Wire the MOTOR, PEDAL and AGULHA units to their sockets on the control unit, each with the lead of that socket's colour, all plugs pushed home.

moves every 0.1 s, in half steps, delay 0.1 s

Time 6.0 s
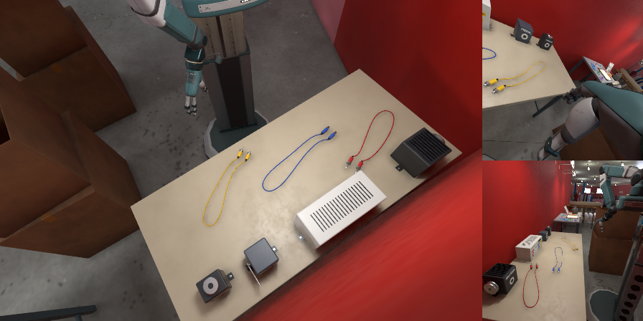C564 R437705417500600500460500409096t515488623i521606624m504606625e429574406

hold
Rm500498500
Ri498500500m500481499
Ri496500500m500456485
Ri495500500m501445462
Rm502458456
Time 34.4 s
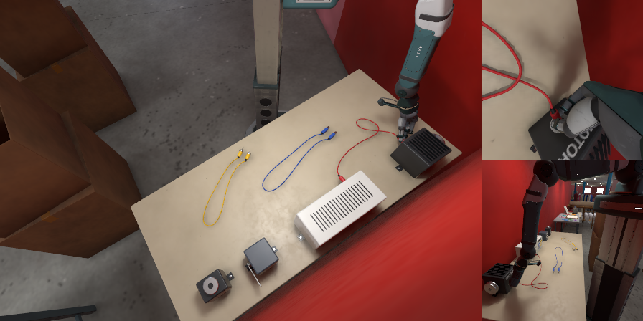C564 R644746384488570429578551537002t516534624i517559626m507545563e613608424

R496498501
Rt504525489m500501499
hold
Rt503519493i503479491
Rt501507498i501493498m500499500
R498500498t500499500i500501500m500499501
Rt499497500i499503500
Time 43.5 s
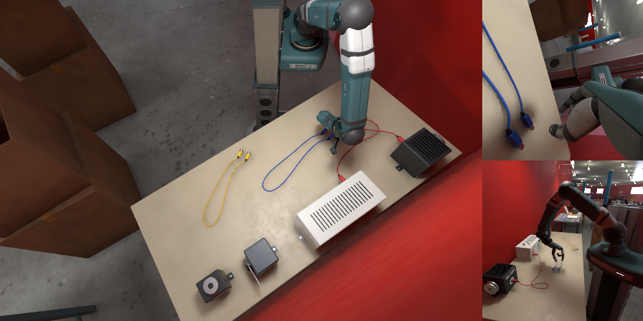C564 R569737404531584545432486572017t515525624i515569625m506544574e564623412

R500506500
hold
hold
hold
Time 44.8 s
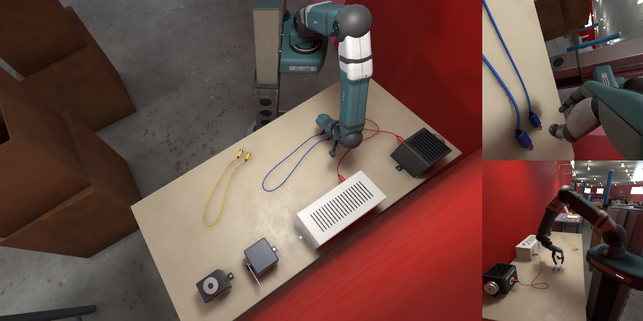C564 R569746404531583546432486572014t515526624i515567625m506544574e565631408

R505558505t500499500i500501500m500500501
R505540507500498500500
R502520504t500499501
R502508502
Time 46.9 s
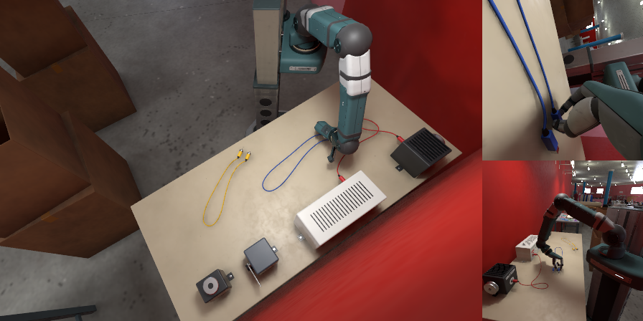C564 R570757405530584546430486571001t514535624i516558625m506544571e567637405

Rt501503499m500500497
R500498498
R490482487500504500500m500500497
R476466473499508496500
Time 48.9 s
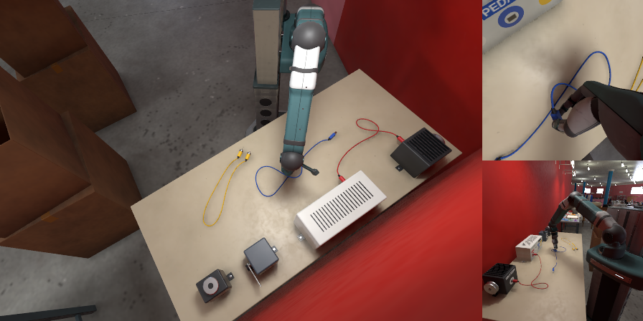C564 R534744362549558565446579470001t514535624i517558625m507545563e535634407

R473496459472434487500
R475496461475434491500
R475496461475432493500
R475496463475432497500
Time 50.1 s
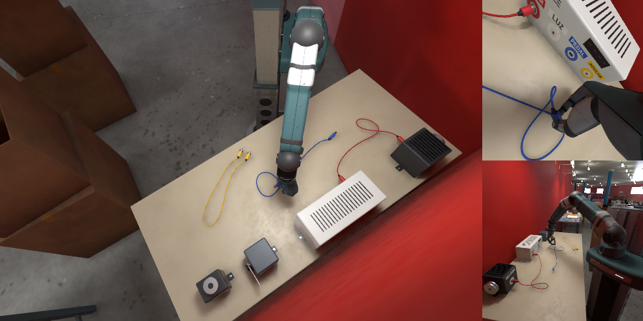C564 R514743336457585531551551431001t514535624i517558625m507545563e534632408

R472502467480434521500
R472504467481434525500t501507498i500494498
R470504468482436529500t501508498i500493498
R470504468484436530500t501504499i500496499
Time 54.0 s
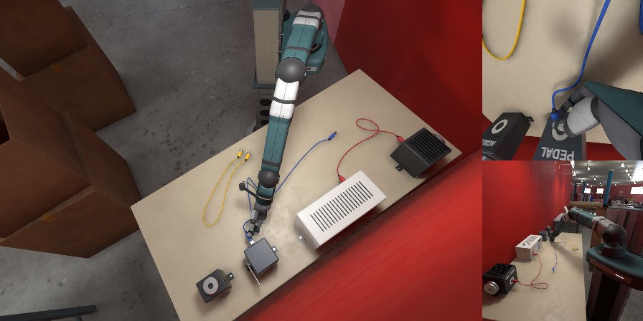C564 R484748289461507408513599502002t514535624i516559626m507545565e524660401

R508500487500498500500
R505500493
hold
Rt500506498i501494498
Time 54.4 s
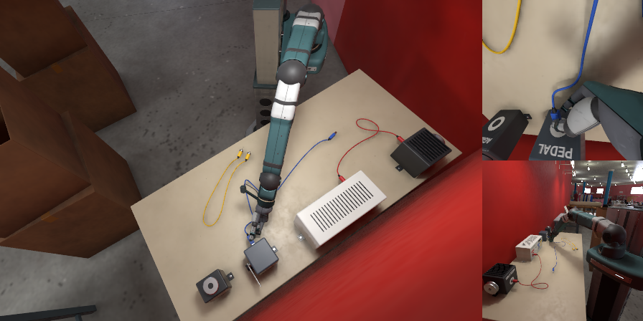C564 R485748288462508408513599503002t515535624i516559626m507545565e525661400

Rt500507498i501493498
Rt500509497i501491497m500500499
Rt500510497i501490496
R502498498496500502500t500511497i501489496m500500498
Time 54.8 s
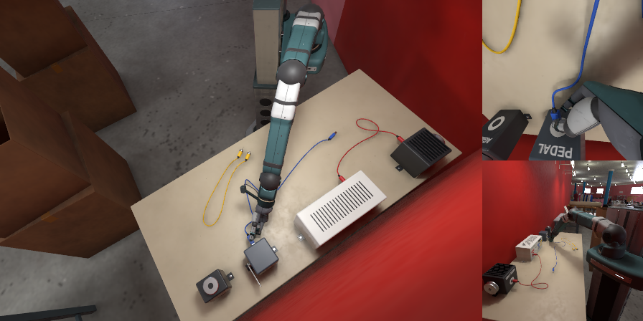C564 R485748288462507408513599503001t515535624i516558625m507545564e525661400

R501498496494500503500
R501500496492500503500
R501498494492500503500
R501498494492500503500
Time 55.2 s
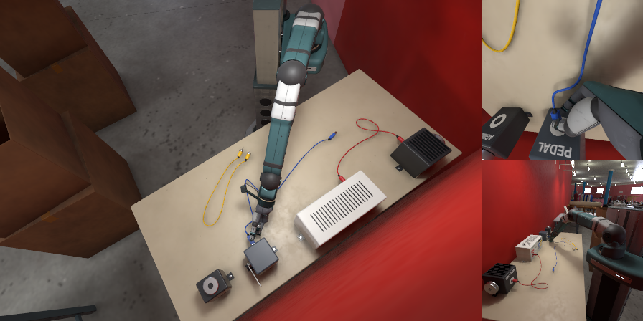C564 R485748287462503407512599498001t515535624i516558625m507545563e525662400

R501498494492500503500
hold
hold
R507498489498498500500t502514495i502487495
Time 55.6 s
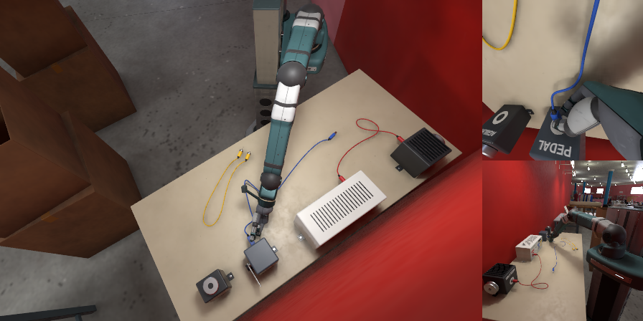C564 R485748287462499407510599495001t514535624i516558625m507545563e525662400

R510496483t503523490i504478490m500500501
R513494476t503529487i505473487
R513494474500498500500i505473487m499500500
R510494481
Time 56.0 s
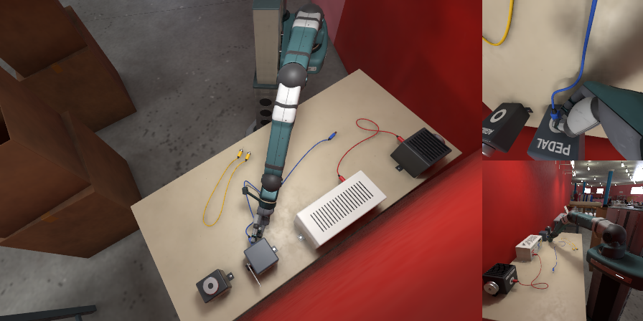C564 R486748285463500407511599495000t515536624i517557624m507545564e526664400

Rt504529487
R510494483
R510494483498498502500
hold
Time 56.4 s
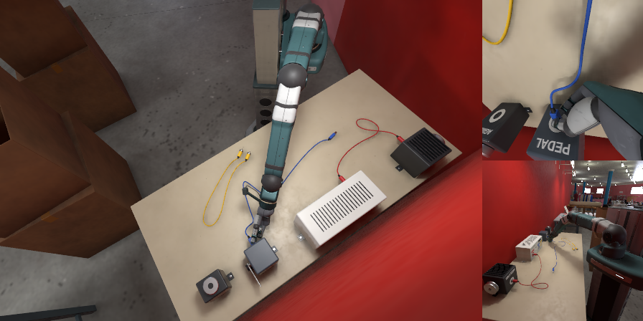C564 R486748285463500407511599495000t517536624i517557625m506545563e526664400

hold
R505494489498500500500
R501494494
R500494498
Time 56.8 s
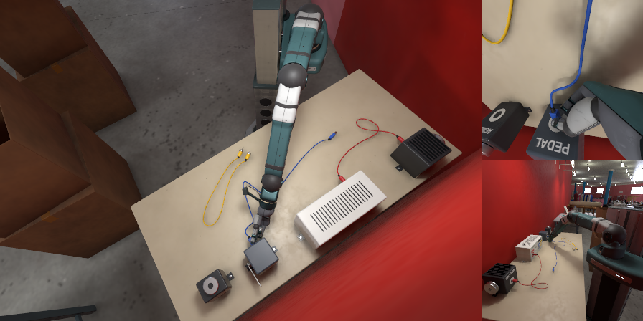C564 R486748285463499407511599495000t517536624i517557625m506545563e526664400

R496494502498500500500
R498496502
hold
R498496502500500500500
hold
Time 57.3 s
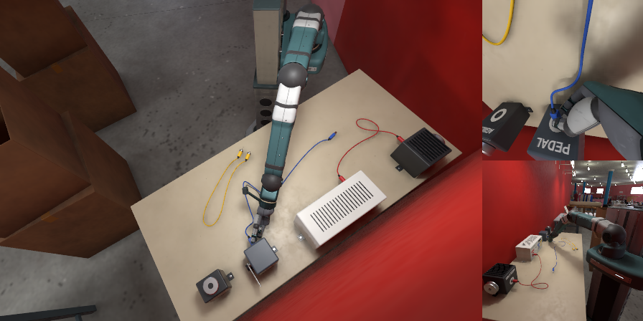C564 R486748285463499407510599495000t516536624i517558625m506545563e526663400

Ri505472485
Rt503521491i503478490
R500496500t501507498i501492498
R500498500t500499500i499501500
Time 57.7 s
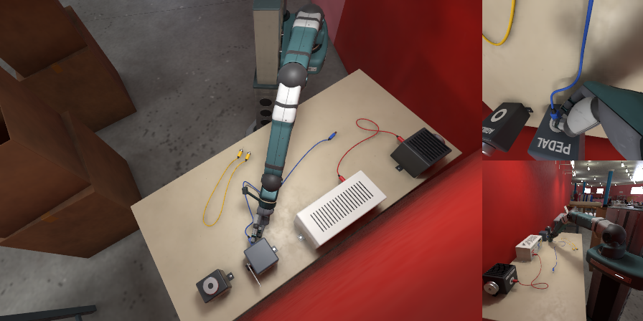C564 R486747285463499407510599495000t515536624i518558625m506545563e526663400

Rt499497500i496503500
R502498502t500500499i499500500
R507496523t500498500i499501500
R514492549t500493500i499505499m500500501
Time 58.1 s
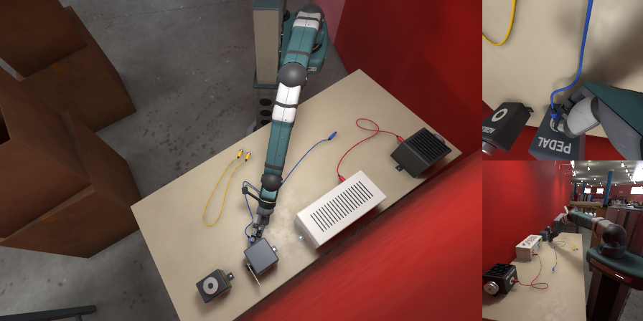C564 R486747286463499407510599495003t515535623i517562626m506545563e526661400

R532482573500500498500t500490501i499509499m500500502
R555474584499500492500i499507500m500499507
R584470588498504482500m500499505
R606470589497506474500m500501505
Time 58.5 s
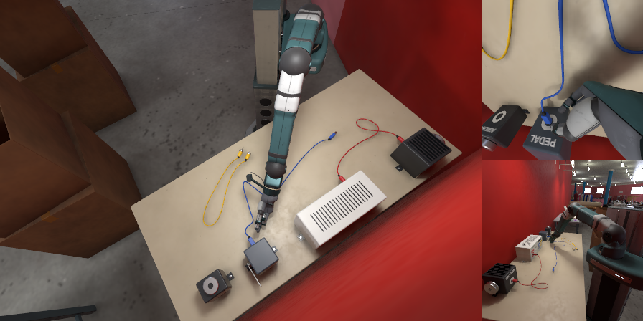C564 R494743301462500407514599494016t515526624i515569625m506544568e530643404

R616472590498508468500m500501504
R621472591497508464500
R622474589499510462500
R622476589501510462500m500500502
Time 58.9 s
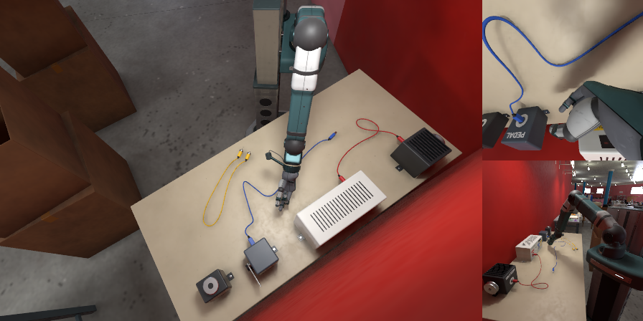C564 R518737320458507410536593491017t515525624i515570626m506544572e540625411

R624476589503508461500
R624476589503508461500
R626476589505508461500m500499501
R626478589507506461500
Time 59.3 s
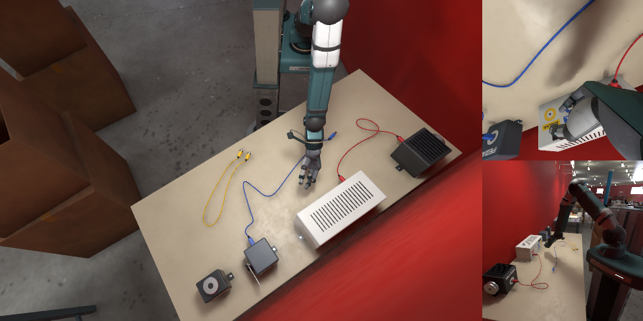C564 R542733339456521413559580489017t515525624i515570626m506544573e552613420

R626478589509506463500
R626478589511504462500
R626478589514504464500
R626478589515502464500
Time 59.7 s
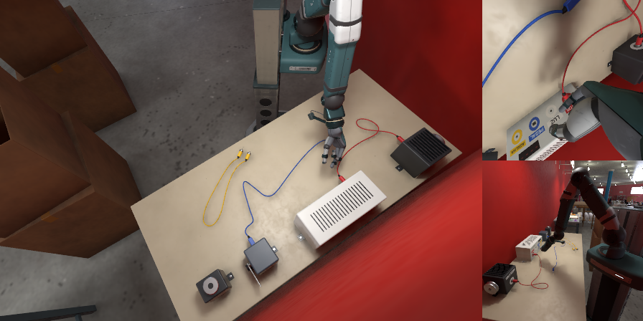C564 R564729355460536416576564491017t515525624i515570626m506543574e560606429

R626478589518502465500
R626478589520500467500
R628478588522500469500
R628480588522498471500
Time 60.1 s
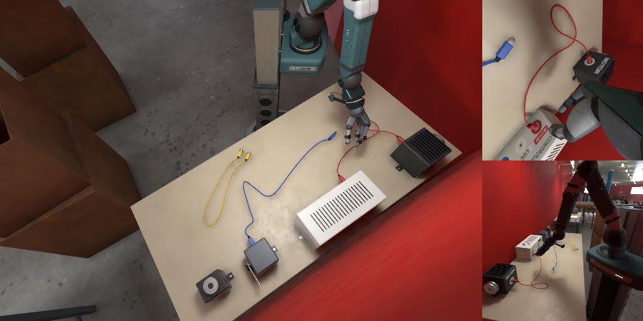C564 R592724376471556423590542496017t515525624i515570626m506543574e569597446

R629480590523498473500
R629480592525498475500
R624480589525496479500
R618482584522494483500
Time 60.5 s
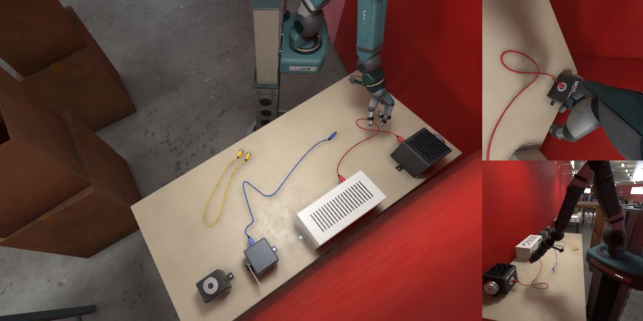C564 R614721392482571432596527502017t515525624i515570626m506543574e572595454

R593488567515492490500
R567492550509492495500
R538496529
R518498514502498498500
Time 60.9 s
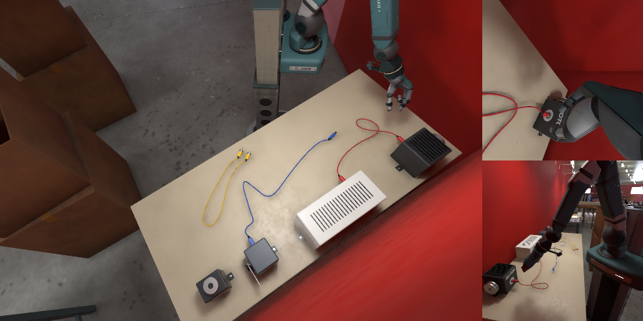C564 R633719406491579440598519509017t515525624i515570626m506543574e575594460

hold
hold
hold
hold
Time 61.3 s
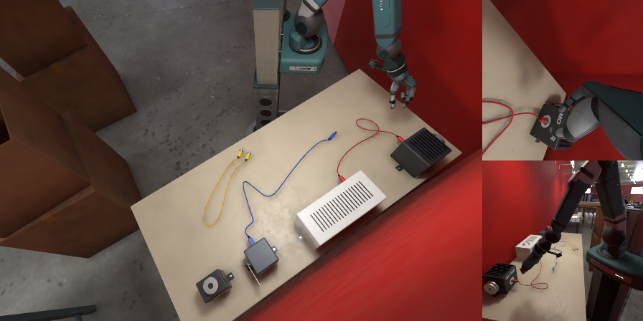C564 R634719407491580440598518510017t515525624i515570626m506543574e575594461

B499500501
B495500504
B489500509
B482500514
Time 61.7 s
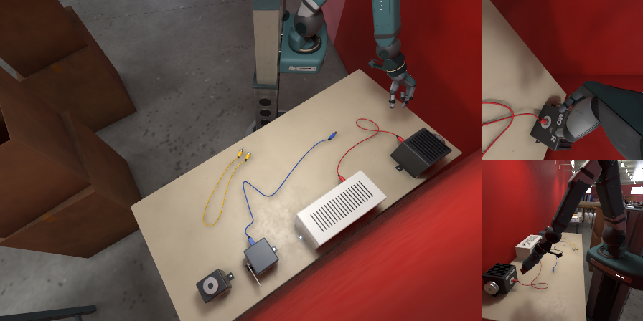C564 R633719408492580440598518511017t515525624i515570626m506543574e574594461

B476500518
B471499523
B466499528
B460499531
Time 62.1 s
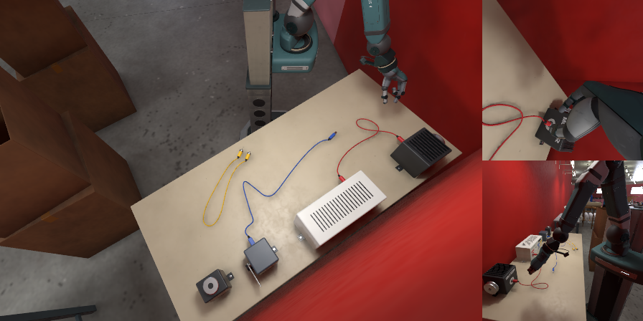C564 R628719415495580440597518517017t515525624i515570626m506543574e567594464

B454499534
R498500502 B449498539
B445498543
B441498545
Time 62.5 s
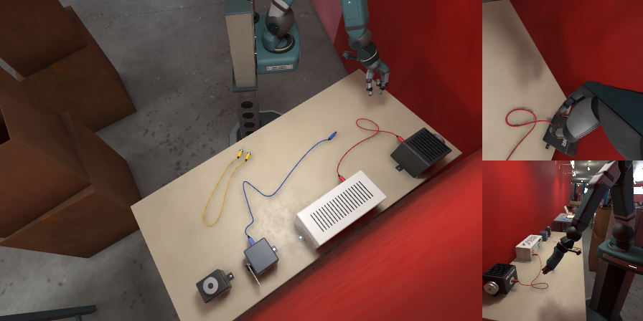C564 R615719427502580440595518527017t515525624i515570626m506543574e550594469

B437497548
B434497552
B432496553
B429496555
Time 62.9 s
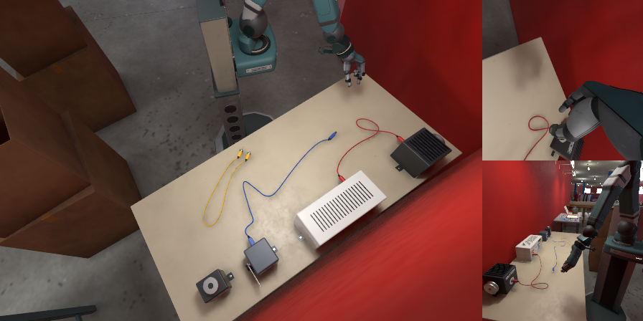C564 R593719443512580441589518542017t515525624i515570626m506543574e519594474

R500500500500498500500 B426496556
B424496556
R500498500500500500500 B423496558
B423496559
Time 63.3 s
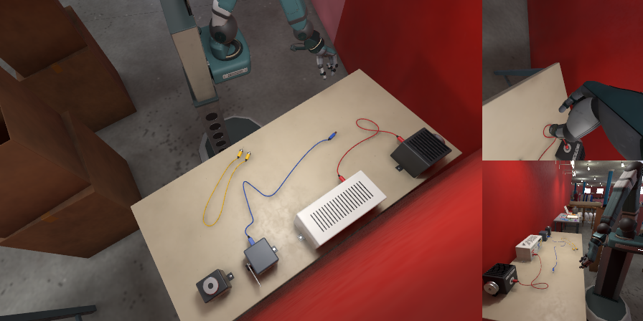C564 R567719455522579443581518556017t515525624i515570626m506543574e490594474

B423496559
B424495560
B424495559
B425496556
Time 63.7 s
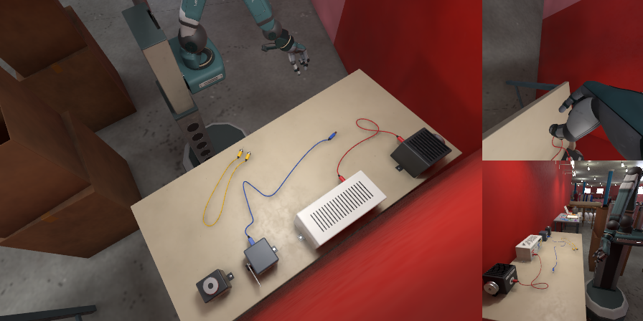C564 R540718464531579448569518570017t515525624i515570626m506543574e460594469

B427496553
B430496554
B433496552
B436497548
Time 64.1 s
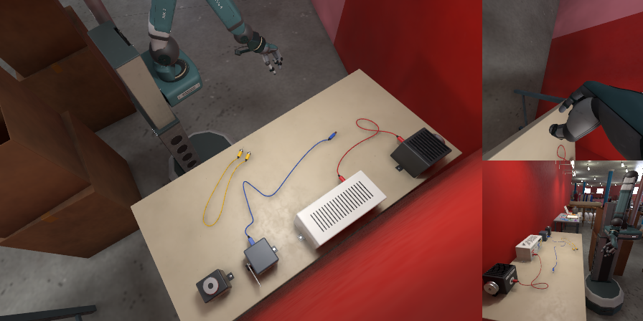C564 R513718467539579454557518580017t515525624i515570626m506543574e434594459

B440497545
R502502500 B443497543
B447497540
B452498535
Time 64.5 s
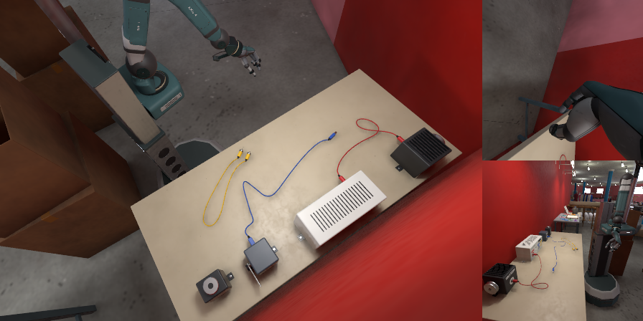C564 R491719466545579459547518587017t515525624i515570626m506543574e414594448

B458498531
B463498528
B468499523
B474499517
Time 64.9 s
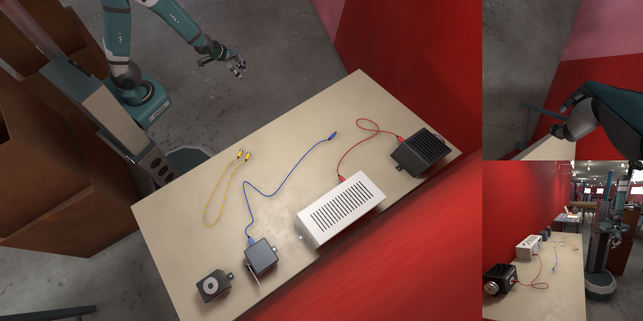C564 R477719464548579463539518590017t515525624i515570626m506543574e401594439

R502500500 B480499513
R502500500 B486499510
B492499505
B497499501
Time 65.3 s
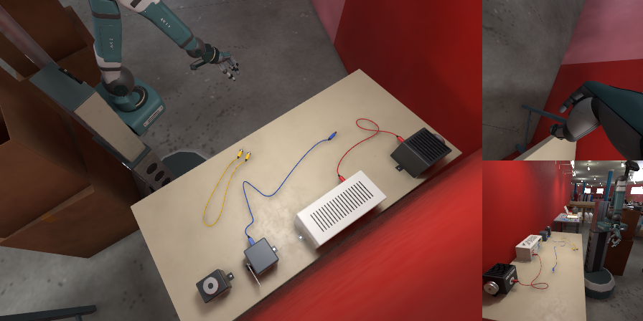C564 R472718462549579465536518591017t515525624i515570626m506543574e397594435

B500499497
B501499491
B501499484
B501499476
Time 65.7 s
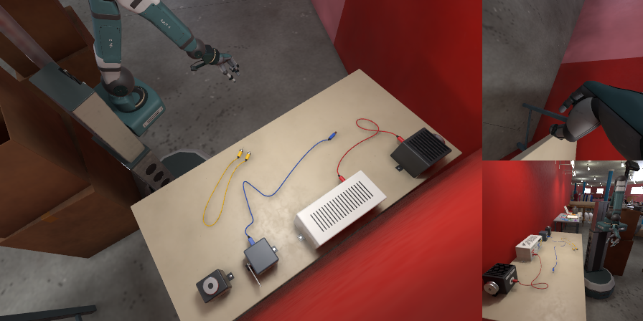C564 R473718459548579463539518590017t515525624i515570626m506543574e397594434

B501499469
B501499462
R500500498 B501499456
B501499450
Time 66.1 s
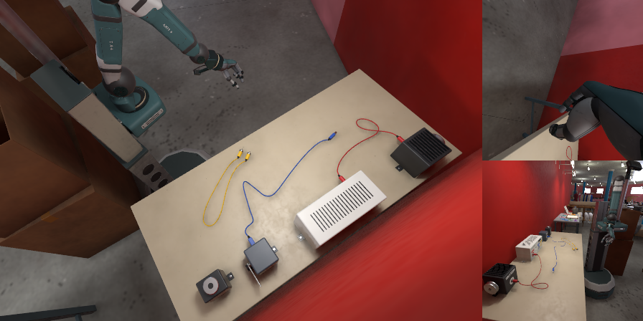C564 R477719449545579459547518587017t515525624i515570626m506543574e399594431

B501499444
B501499439
R502500498 B501499434
B502499429
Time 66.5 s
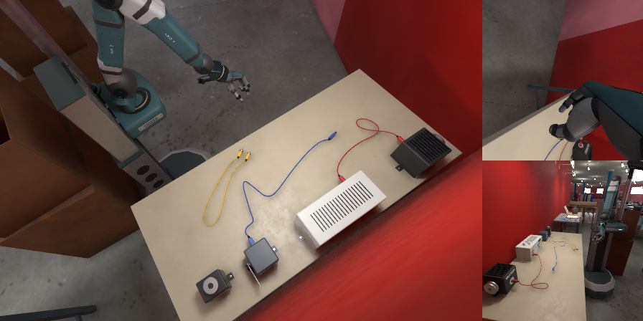C564 R483719425536579451562518576017t515525624i515570626m506543574e403594423

B502499425
B501499422
B501499419
B501499416
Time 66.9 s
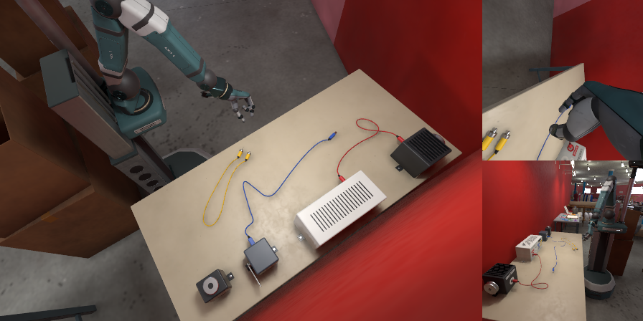C564 R484719397524579444578518560017t515525624i515570626m506543574e406594413

B502499415
B502499413
B501499413
B501499412
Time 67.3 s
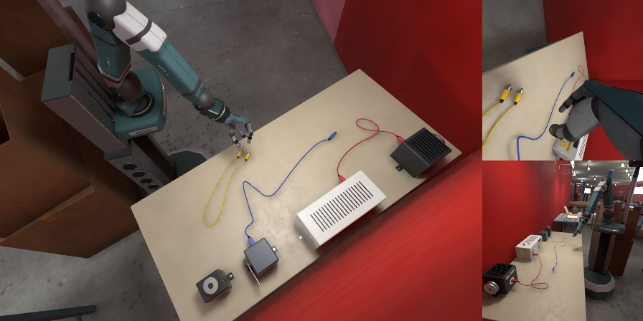C564 R479719371511579440589518541017t515525624i515570626m506543574e406594405

B501498411
B502498412
B501498415
B501498417
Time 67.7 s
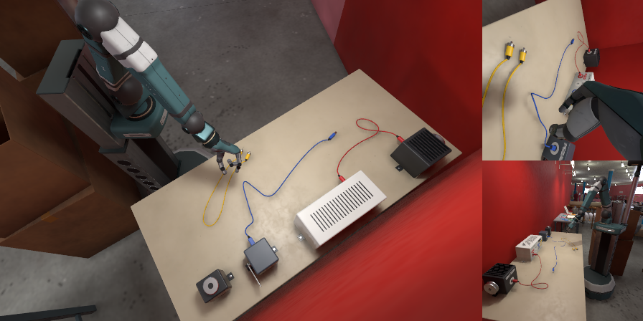C564 R464719339494579440597518514017t515525624i515570626m506543574e403594391

B501498419
B501498421
B500498425
B500498429
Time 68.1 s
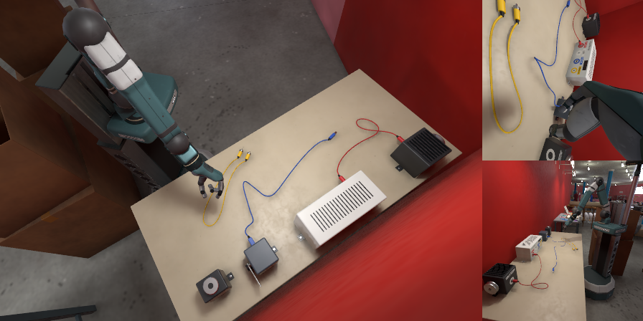C564 R448719320482579442598518494017t515525624i515570626m506543574e400594384

B500498432
B500498437
R500500500 B500498443
B500498449
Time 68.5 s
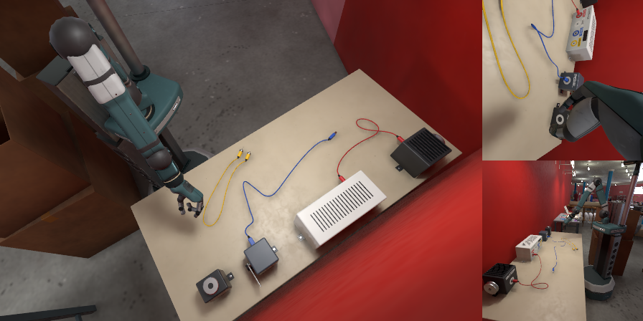C564 R428719304470579447595518474017t515525624i515570626m506543574e393594375

B500498454
R500500500 B501498460
B501498467
B500498475
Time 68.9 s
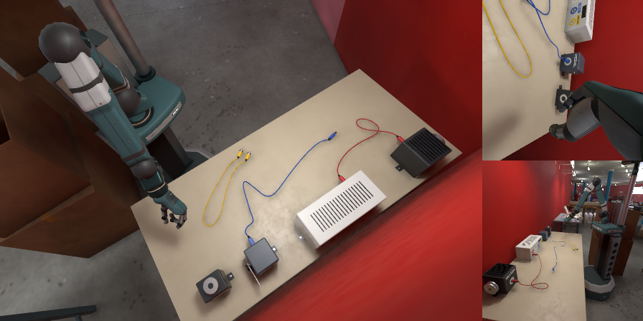C564 R416719297464579451591518464017t515525624i515570626m506543574e390594373

R500500502 B500498481
B500498487
R502500500 B500498494
hold
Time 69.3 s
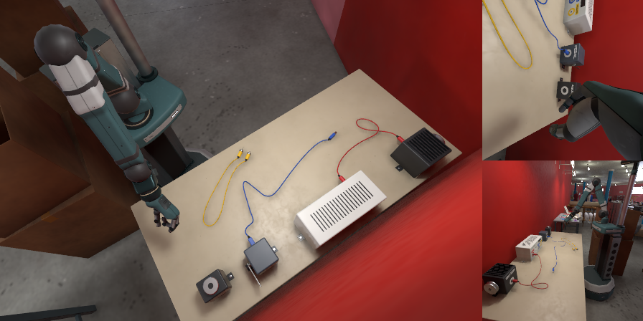C564 R411719295462579452590518459017t515525624i515570626m506543574e388594371

hold
hold
hold
R522502511500496498500 B500500500
R546504526501492494500
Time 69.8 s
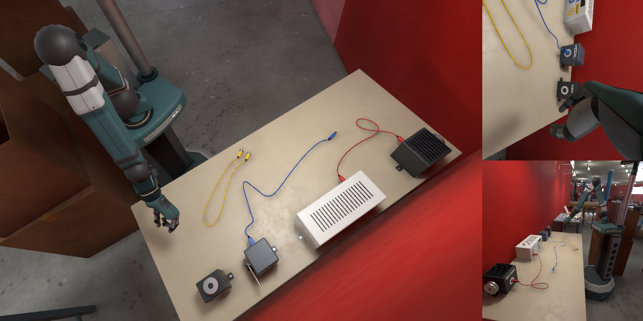C564 R411719295462580452590518459017t515525624i515570626m506543574e388594371

R576508545502492488500
R602512555503494479500
R619514563507496473500
R626514570510498468500
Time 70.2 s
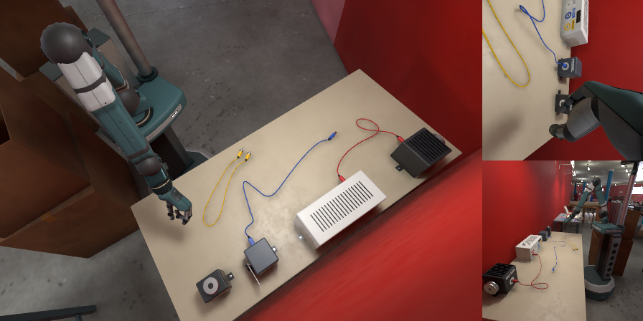C564 R425720303471583452593511464017t515525624i515570626m506543574e392594372

R631514574514500466500
R630516572516500466500
R630516572518500467500
R631516574520502467500
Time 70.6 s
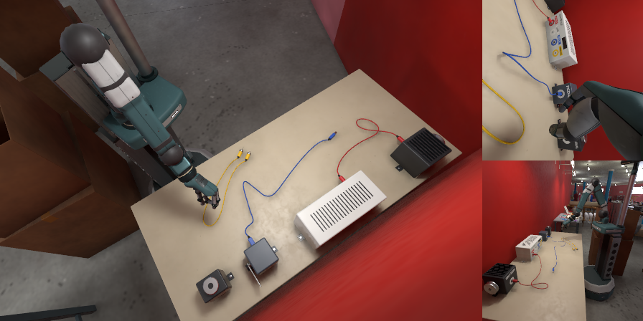C564 R454724318493592461593491464017t515525624i515570626m506543574e404598373

R631516574524504467500
R631518574526504466500
R630518572526504468500
R631518574528506468500
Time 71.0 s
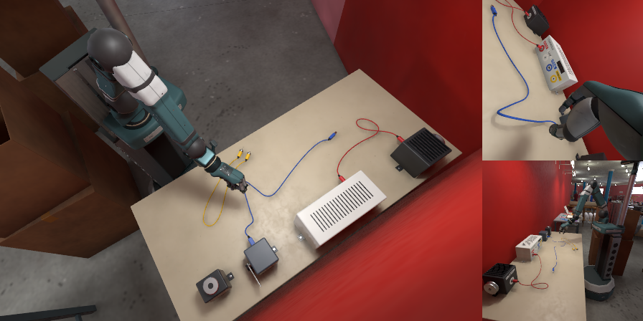C564 R480728333513596477588478459017t515525624i515570626m506543574e418603374

R631518574530506470500
R628520572533506472500
R626520572533508472500
R626522572535508473500
